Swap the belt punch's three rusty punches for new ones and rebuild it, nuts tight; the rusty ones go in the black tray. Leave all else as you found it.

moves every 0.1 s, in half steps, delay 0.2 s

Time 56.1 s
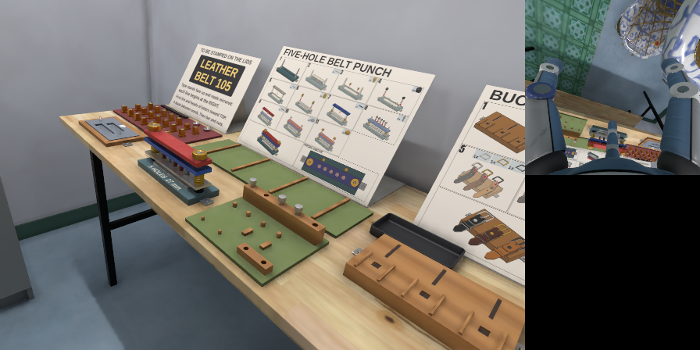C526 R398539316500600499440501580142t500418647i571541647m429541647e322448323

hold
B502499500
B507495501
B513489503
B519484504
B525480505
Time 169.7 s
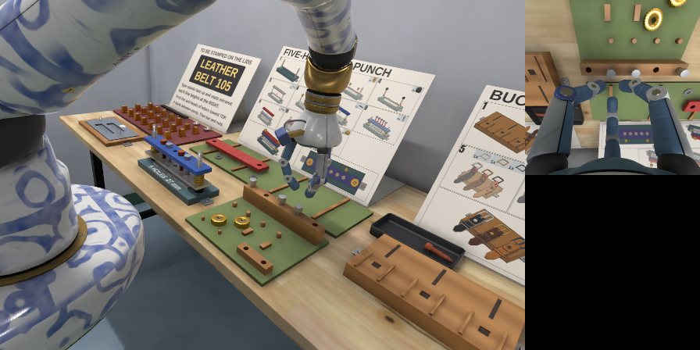C526 R526571387500600500477500597023t500481646i517510646m483510647e491484318

R491522484
R490532486
R493536491e509516493
R497528497
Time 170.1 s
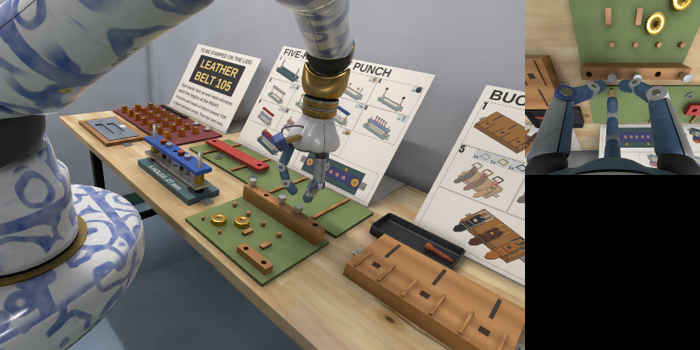C526 R525574385500600500477500597023t500481646i517510646m483510647e490484317

R499520497
hold
R500502500
Rt500503500i498499500m503498500
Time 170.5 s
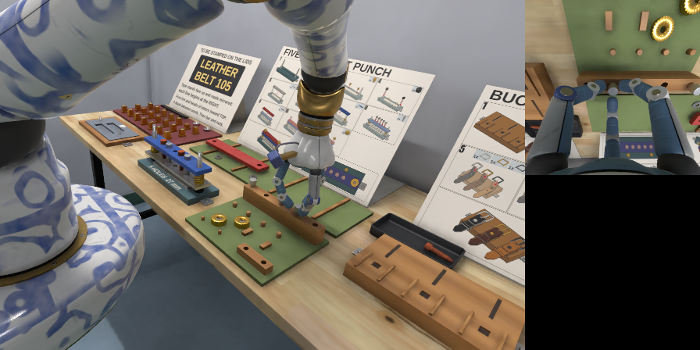C526 R524580384500600500477500597023t500481646i517510646m483510647e492487316

Rt500505500i496498500m505497500
hold
Rt500505500i496498500m505497499
Rt500505500i496498500m505497499
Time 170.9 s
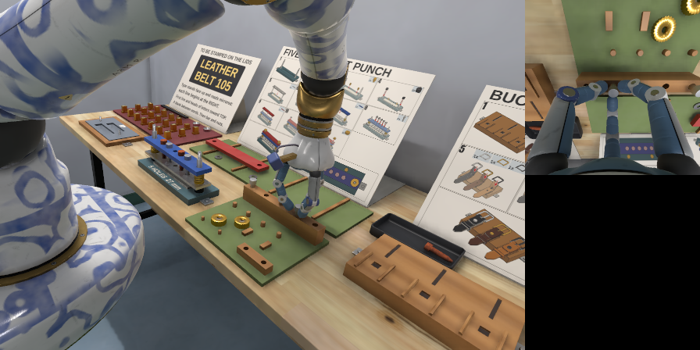C526 R524581384500600500477500597017t500484647i515508646m486508647e492487316

Rt500501500i499500500m502499499
Rt500503498i494497497m506497497
Rt500507495i489494493m511494493
Rt500511494i486492491m515492491
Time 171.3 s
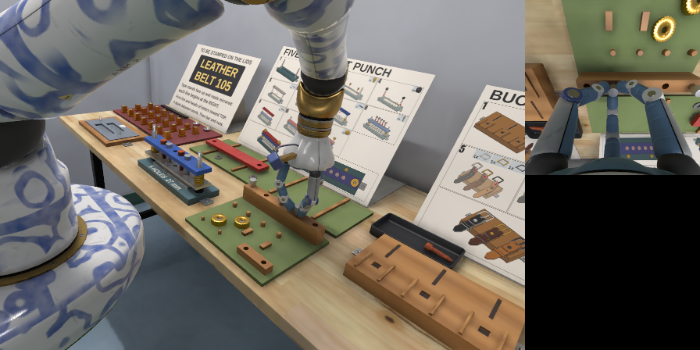C526 R524581384500600500477500597013t500486647i514508647m488507647e492487316

Rt500510495i487492492m514492492
hold
hold
R500482500i487493493
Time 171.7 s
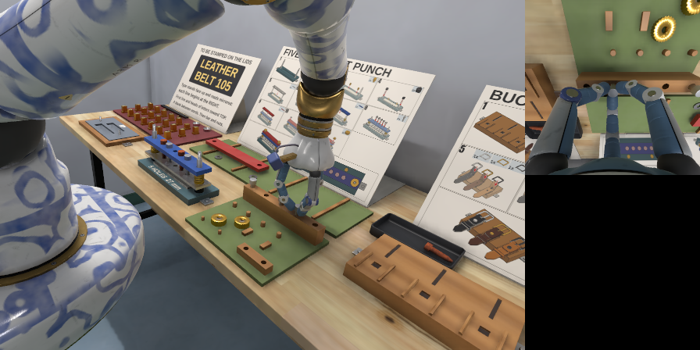C526 R524581384500600500477500597010t500487646i512507646m489506646e492487316

R500462500
R500454500
R500450500
R499432502e481478495
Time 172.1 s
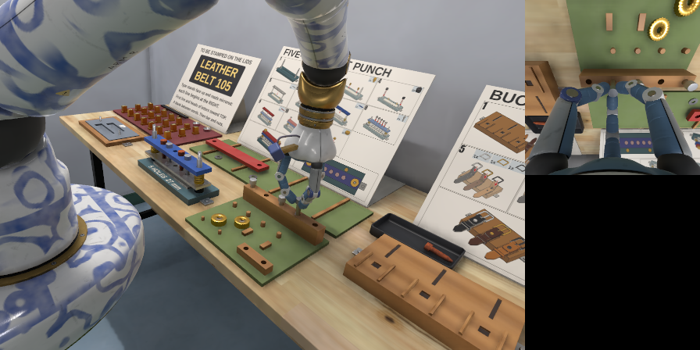C526 R524575384500600500477500597010t500487646i512507646m489506646e491485316

R494414506e475472498
R467412520e470462506
R437422539e468458518
R414454556e472462530
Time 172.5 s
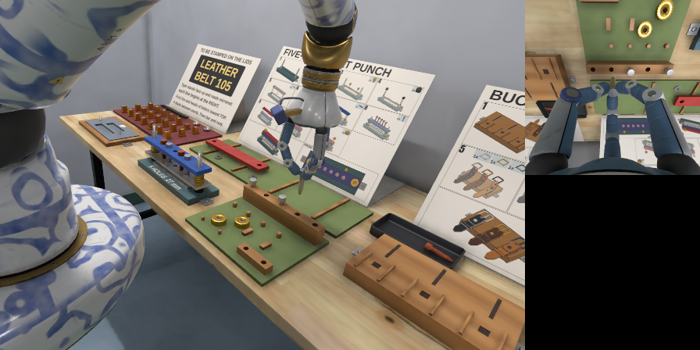C526 R522559385500600500478500597010t500487646i512507646m489506646e486479315

R400484564e479470539
R395496568e486474546
R393500568499500502500e485478552
R393500568e486480557
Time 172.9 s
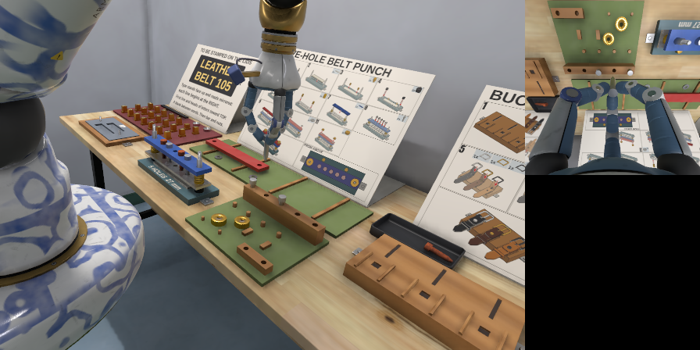C526 R503551398501600500477500597010t500487646i512507646m489506646e479471321

R393500568e487484561
R393500568e484486567
R395502568e483490570
R397514567e486496576
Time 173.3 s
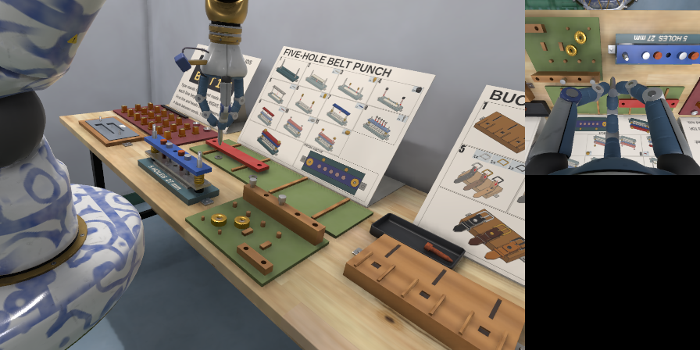C526 R479551413501600499477501597010t500487646i512507646m489506646e476466334

R406528560e490504575
R433538544e497510561
R461542524e504512542
R481528510
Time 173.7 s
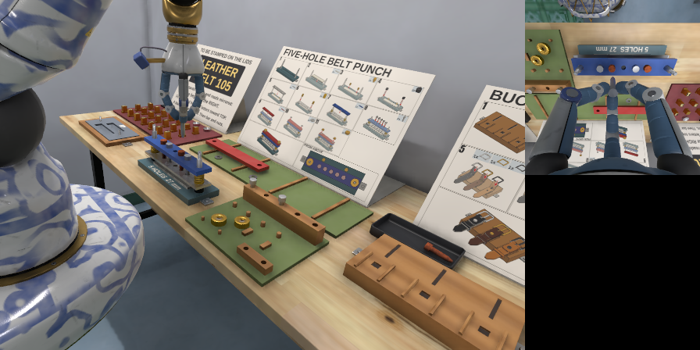C526 R458555427501600499477501597010t500487646i512507646m489506646e472465350

hold
hold
hold
R500514500
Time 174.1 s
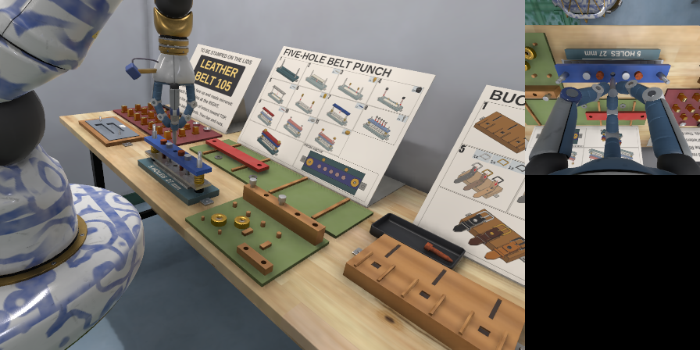C526 R455560429500600500477500597010t500487646i512507646m489506646e473466357

R500530500
R500536500
R500536500
R500536500
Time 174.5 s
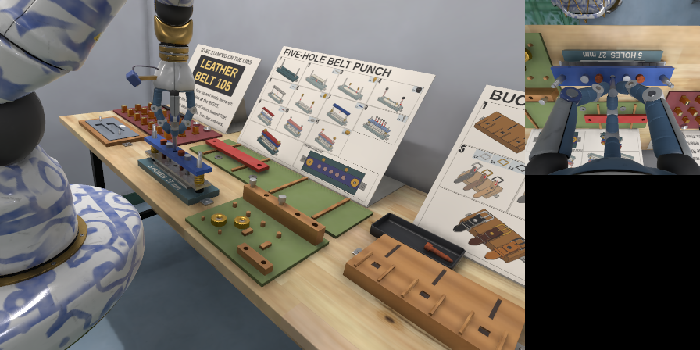C526 R455564429500600500477500597010t500487646i512507646m489506646e473467358

R502534501
R500524500
R500516500
hold
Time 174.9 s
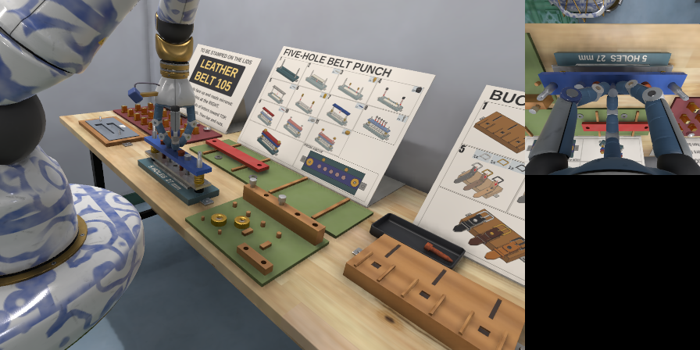C526 R455572429500600500477500597010t500487646i512507646m489506646e475470361

R501502498
Rm513493493
hold
Rt500507497i490494495m510495495
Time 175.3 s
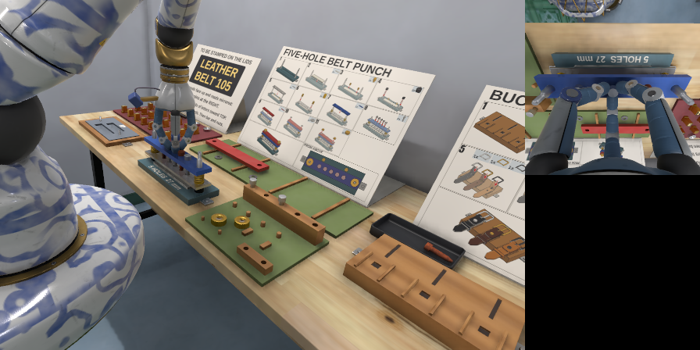C526 R455574429500600500477500597010t500487646i512507646m489506646e475470362

Rt500502499i497498498m503498498
R500498500t500499500i501500500m499500500
Rt500499500i501501500m499501500
Rt500498500i501501500m499501500
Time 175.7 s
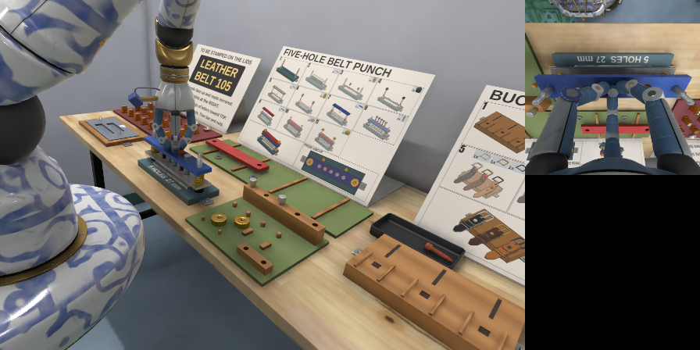C526 R455574429500600500477500597012t500486646i513507646m488506646e475470362

Rt500498500i502501500m498501500
Rt500497500
Rt500497500
Rt500497500
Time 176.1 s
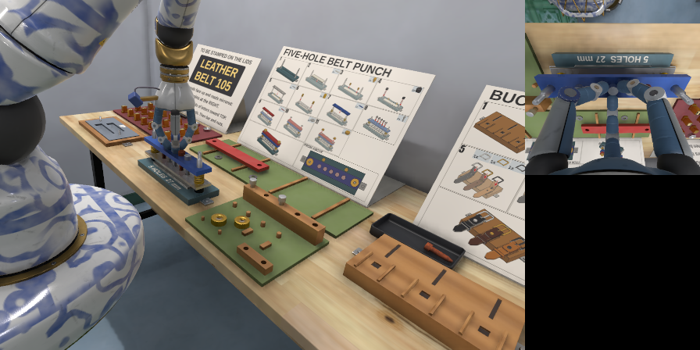C526 R455574429500600500477500597016t500485646i515508646m487508647e475470362

hold
Rt500498500
hold
hold
hold
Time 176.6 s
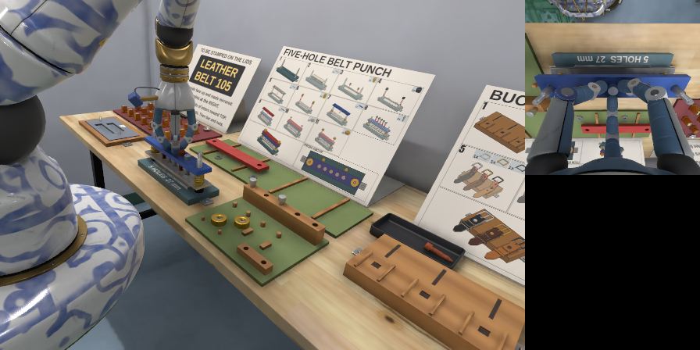C526 R455574429500600500477500597019t500482646i516509646m486508647e475470362

R505478493m499501499e502496484
R512462485
R519484477m498501500
R522516474t500500501i501501500
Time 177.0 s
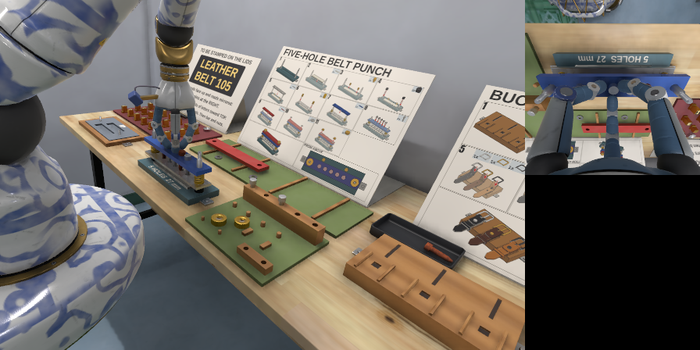C526 R455572429500600500477500597019t500481646i516509646m486508647e475470360

R514526484m498501501
R504520495
R500510500t500499500m499501500
hold
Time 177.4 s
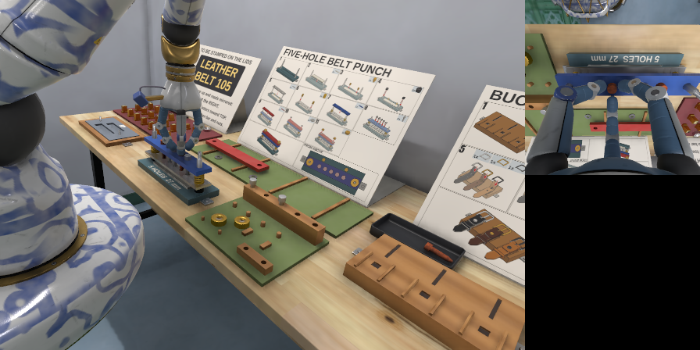C526 R459572424500600500477500597021t500481646i516509646m484509646e476469356

hold
Rt500503500i498499500m502499500
Rt500505500i496498500m504498500
Ri496498500
